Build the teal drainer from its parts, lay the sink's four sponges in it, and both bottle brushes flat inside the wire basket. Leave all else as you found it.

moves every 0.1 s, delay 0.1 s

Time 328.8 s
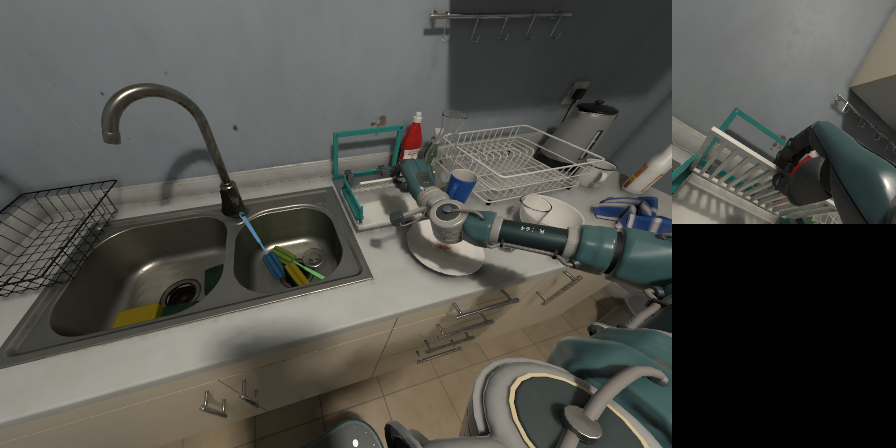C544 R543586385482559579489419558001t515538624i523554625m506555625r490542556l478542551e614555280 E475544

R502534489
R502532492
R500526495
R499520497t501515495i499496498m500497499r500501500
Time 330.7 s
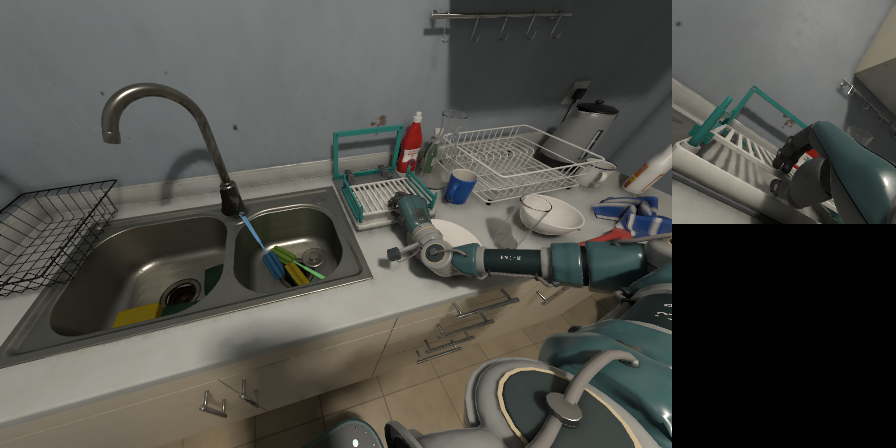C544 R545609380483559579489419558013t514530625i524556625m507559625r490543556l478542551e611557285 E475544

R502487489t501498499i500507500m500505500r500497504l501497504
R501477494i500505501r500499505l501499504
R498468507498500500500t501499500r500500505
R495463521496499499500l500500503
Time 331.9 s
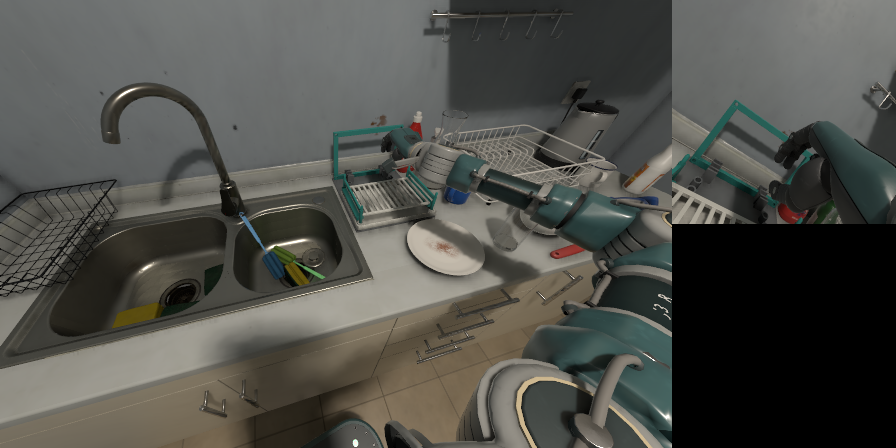C544 R540578408485577562483436575022t515528625i524565626m507565625r490541566l479539560e605558296 E475544

R489471545490499497500
R488476546490499497500
R487483547491499497500
R487491546493499497500e448469533
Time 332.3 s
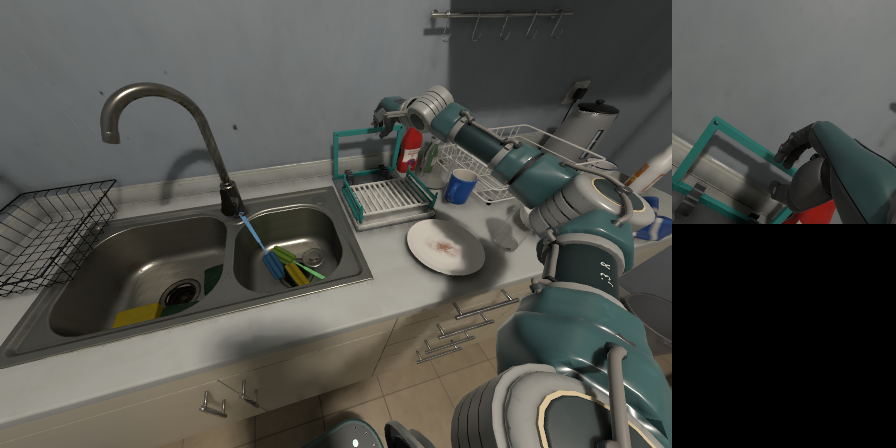C544 R536566427487586550479448583022t515528625i524565626m507565625r490541566l479539560e590555313 E475544

R491497530496500498500
hold
hold
hold
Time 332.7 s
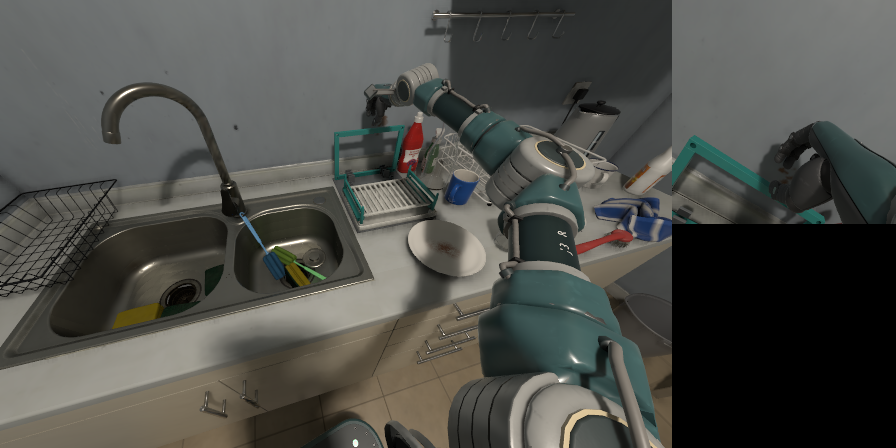C544 R532564440488589544477455586022t515528625i524565626m507565625r490541566l479539560e576547322 E475544

hold
R498500499
R498504501
R497512504499500499500
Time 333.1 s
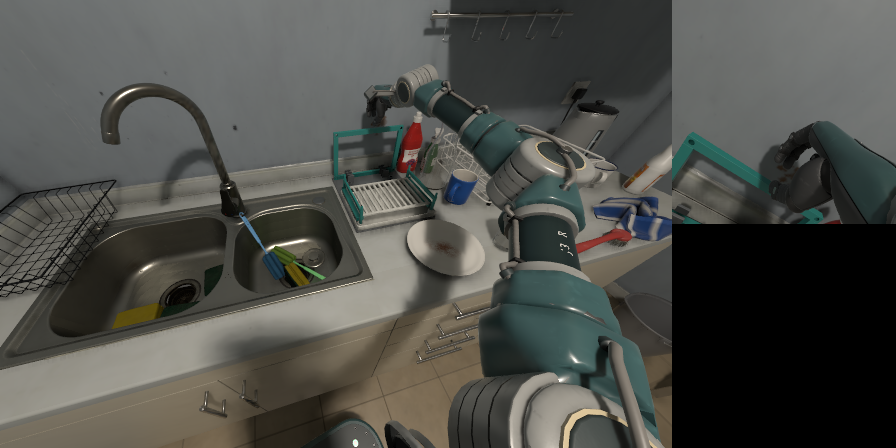C544 R533564440488589544478455586022t515528625i524565626m507565625r490541566l479539560e575547322 E475544

R496518506
R496518505
R498514502
R499511499
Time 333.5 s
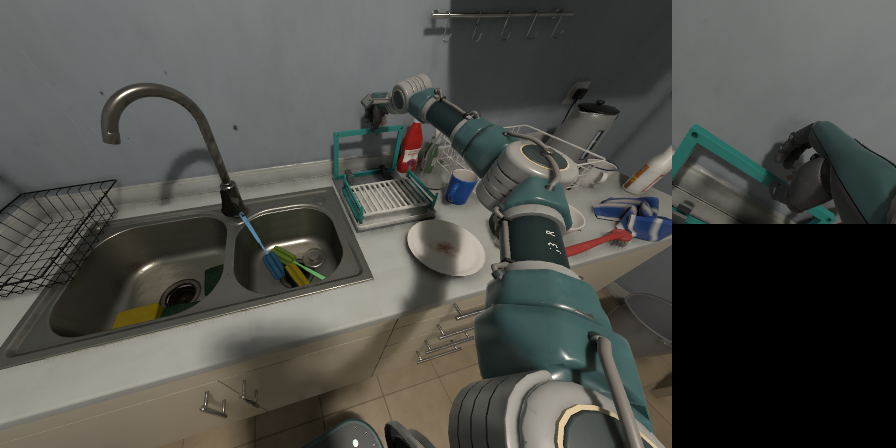C544 R532571442489590543477456587022t515528625i524565626m507565625r490541566l479539560e573549324 E475544

R500508498t500506500i500494500m500496501
R499507499
R499504499t500506500i500494500m500495500
Rt500505500i500494500m500494500
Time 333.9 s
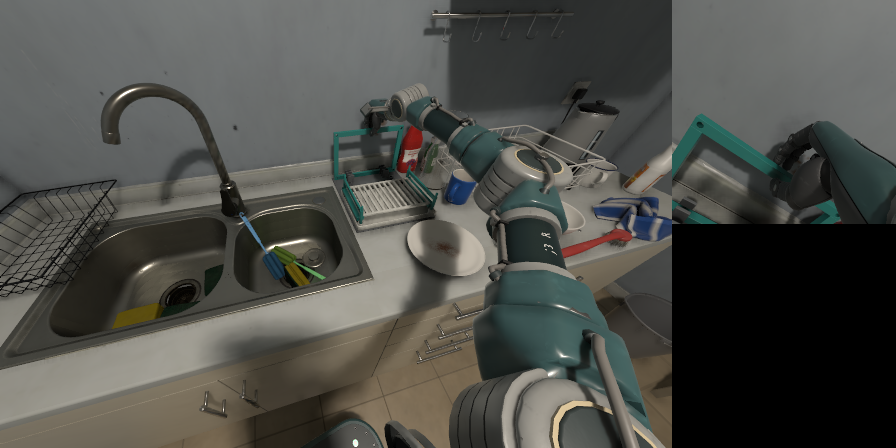C544 R532575443489590543477456587014t515532625i524561626m507562626r490541566l479539560e572551324 E475544

Rt500501500i500496500m500494500
Rt500502499i500498499m499499499
Rt500509497i499496498m499498498r500500499l500500499
Rt501516495i498493498m499496497r500500497l500500497
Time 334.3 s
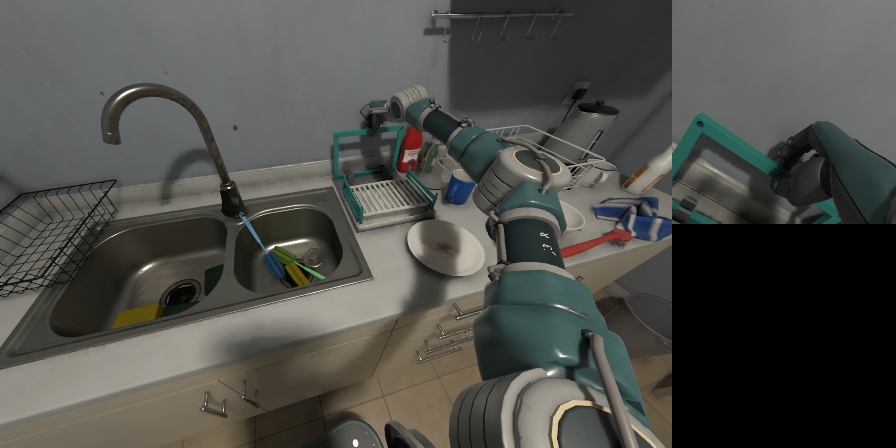C544 R532575443489590543477456587010t515533625i524558626m507558626r490541566l479539560e572551324 E475544

Rt502519493i498491496m500492496
Rt502517494r500500497l501500497
Rt502517494i498490496r500500497
Rl501501498
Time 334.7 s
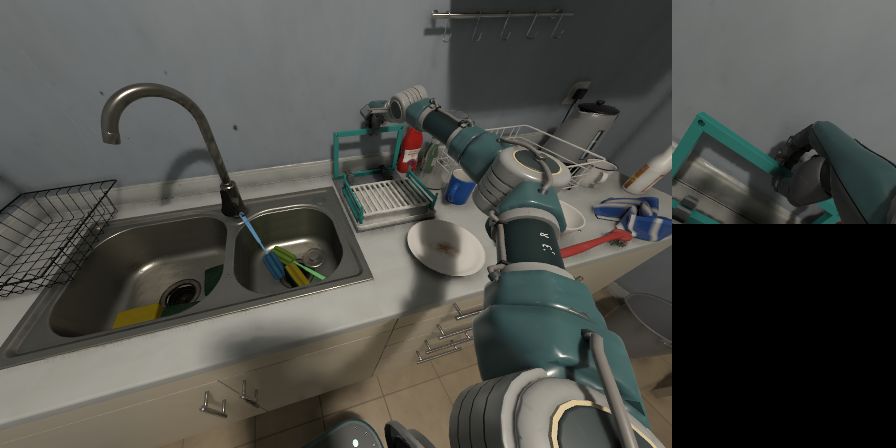C544 R532576443489590543477456587007t515536624i524558625m507558625r490540563l479539557e572551324 E475544

Rr500500497l500501498
hold
Rr500501497l500500498
hold
Rr500501498l500501498
hold
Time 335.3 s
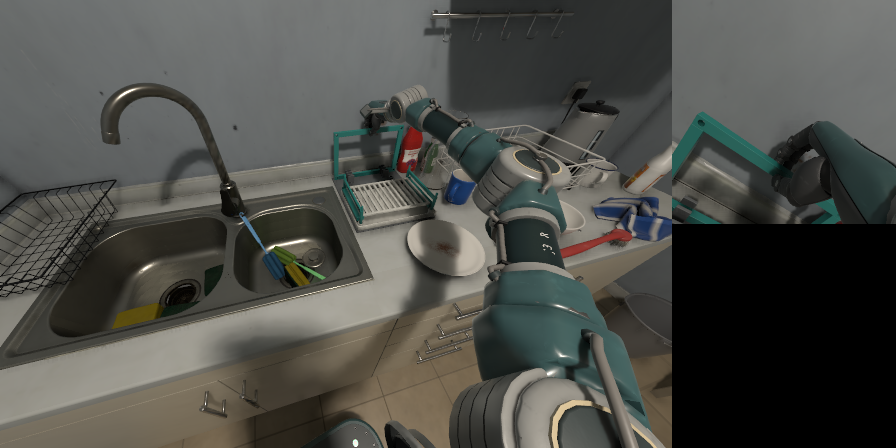C544 R532576443489590543477456587007t515536624i523558625m507558625r490541557l478541552e572551324 E475544

R499497497
R499493497r500501499l500501499
R499489498
R499487498
R499486497
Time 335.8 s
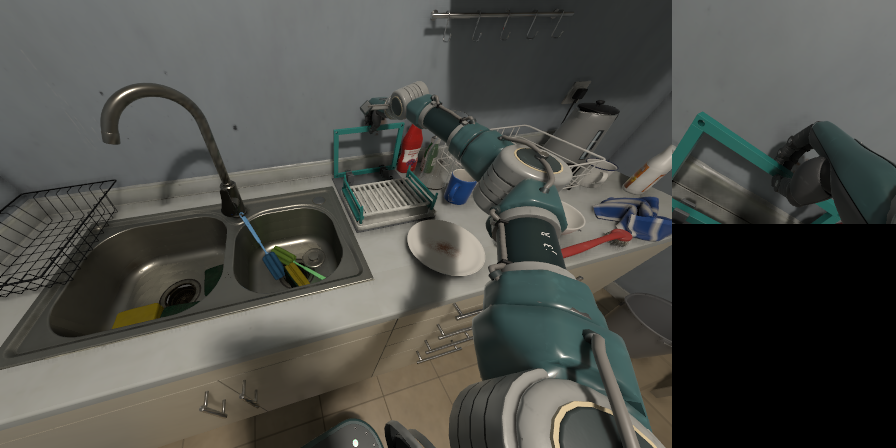C544 R531574443489590543477456587007t515536624i523558625m507558625r490542556l478542551e572550324 E475544

R501482492
R503477486
R506471477
R507468469502501500500e525490486
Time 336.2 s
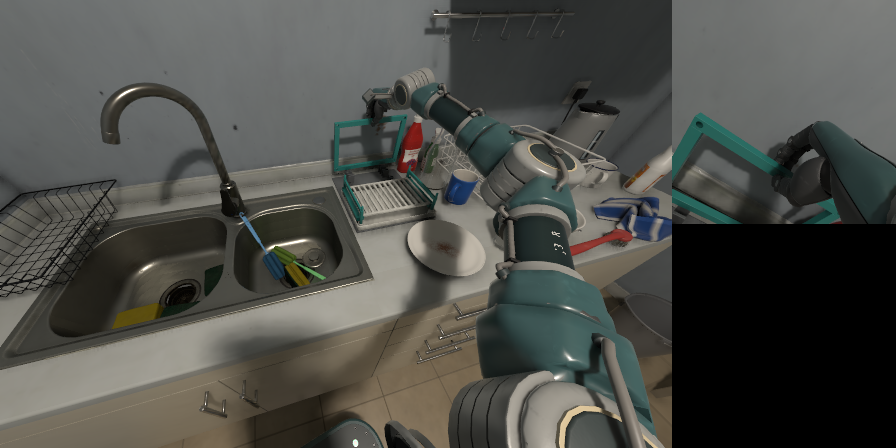C544 R532565440489590543477456587006t515536624i523557625m507558625r490542556l478542551e574548323 E475544

R509473464507501502500i499492498r499501499e536496477
R510483461513500504500
R510496460516499505500
R509504459516499505500
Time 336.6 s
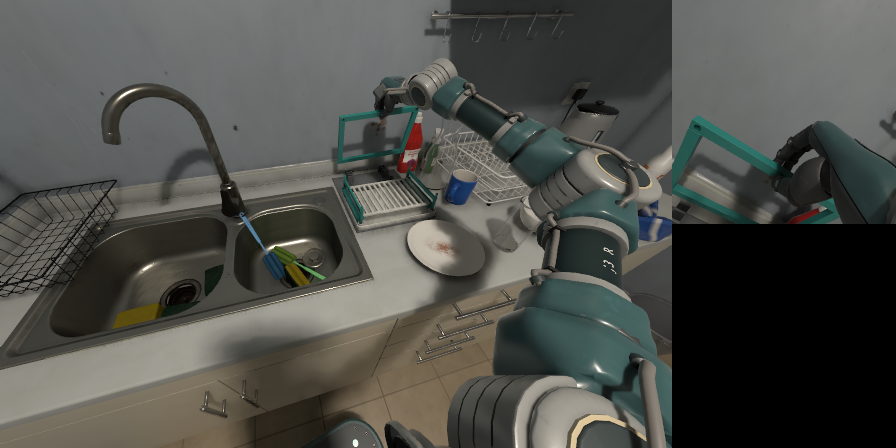C544 R536556426487583554480444580006t515536624i524556626m507557624r490543556l478542551e589547313 E475544

R509508459516499505500
R509509459517500505500
R508510460517500505500
R507510461516499505500
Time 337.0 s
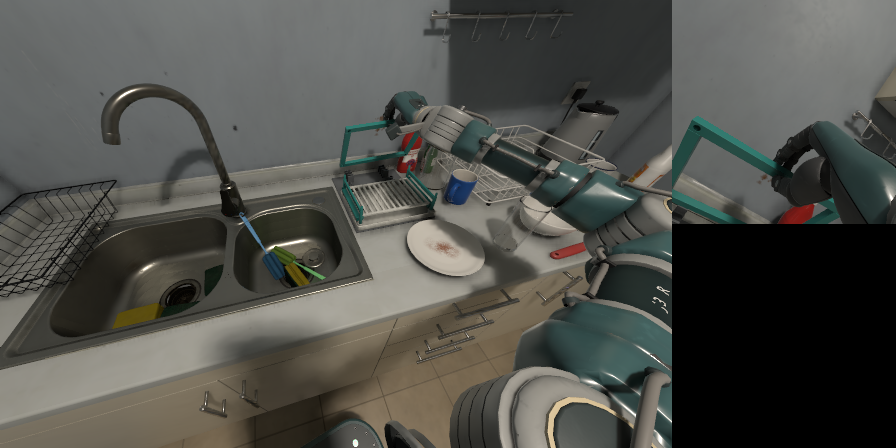C544 R540559410482566573484425564006t515536624i524556626m507557625r490543556l478542551e604554298 E475544

R507508465514499505500
R507507469512499504500
R504504480509499503500
R501501491
